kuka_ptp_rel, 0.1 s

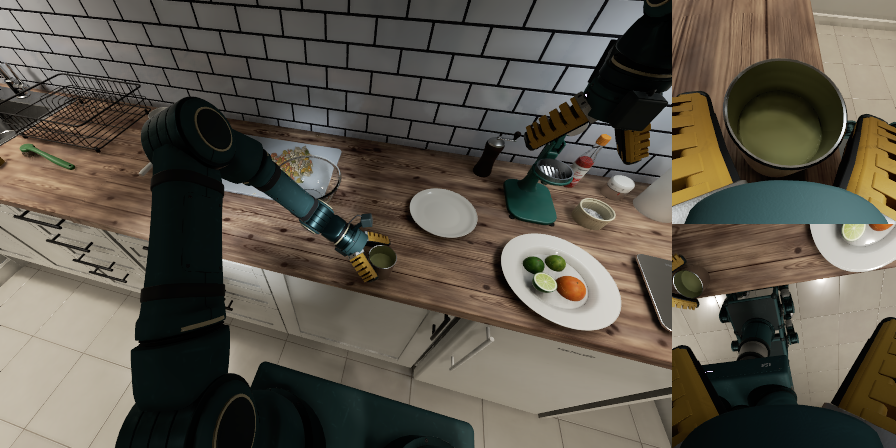R joints -18 13 -12 86 -17 84 9, 509 -231 406, 0 0 -100, 0 -100 0, 87. L joints 14 53 10 111 50 43 32, 480 12 48, -12 -87 -48, -99 13 0, 76. Torso joints 181. Camera 84 20 663, 61 16 -78, 26 -97 0

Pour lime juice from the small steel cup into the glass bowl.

L: PTP_REL {A1 -0.02, A2 0.32, A3 0.10, A4 -0.08, A5 0.13, A6 -0.25, A7 -0.18}
L: GRIP(69.3)
